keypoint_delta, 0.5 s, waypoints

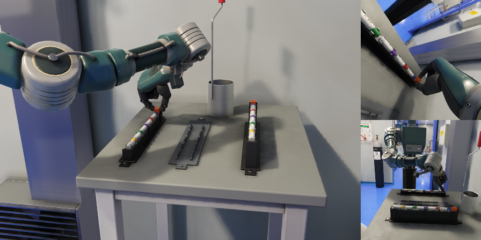R -68 290 938, 8 88 47, -98 -1 19, 3, tips 16 34 124, 16 60 125, 6 44 68, -10 41 60, -21 40 55. Base. Camera 1214, -1 33 94, 100 3 0

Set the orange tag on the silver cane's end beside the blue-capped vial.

R499502500497500500505500498t500502500i500498500m500500500r500500500l500500500 B500500500
